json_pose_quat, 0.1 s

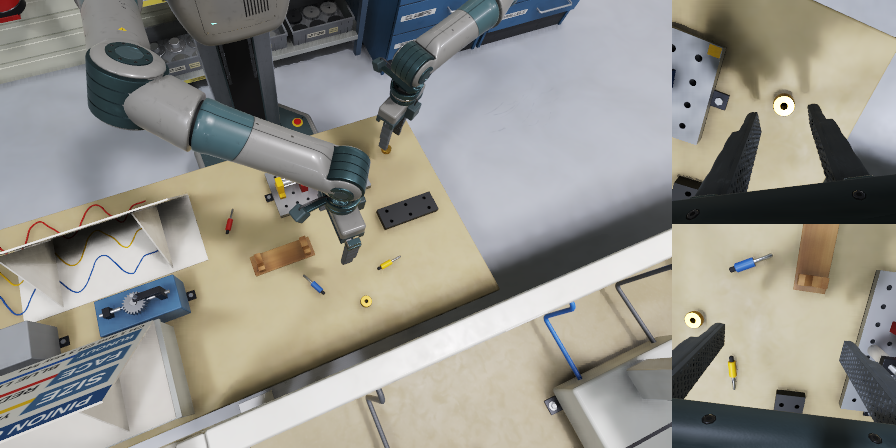R 698 12 148, -1 0 -100, -100 3 1, 122. L 478 272 68, 0 0 -100, -48 88 0, 51. Camera 960 -148 942, -32 20 -93, 40 92 6
{"right": {"position": [0.698, 0.012, 0.148], "rotation": [0.003, 0.697, -0.718, 0.000], "gripper": 0.122}, "left": {"position": [0.478, 0.272, 0.068], "rotation": [0.001, -0.246, 0.969, 0.001], "gripper": 0.051}}

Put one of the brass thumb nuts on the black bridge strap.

{"left": {"position": [0.478, 0.272, 0.032]}}
